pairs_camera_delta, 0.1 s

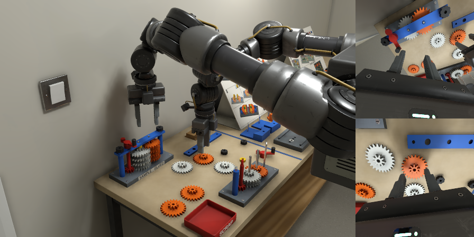R 94 100 1268, 1 91 42, 45 -38 81, 45. L -97 9 1124, 1 90 43, 97 -11 20, 45. Base. Camera 1487, -2 -91 -42

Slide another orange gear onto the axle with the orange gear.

R: position x=+0 y=+3 z=+1 rotation rx=+0.0 ry=-0.1 rz=+0.0 | L: position x=+0 y=+0 z=+0
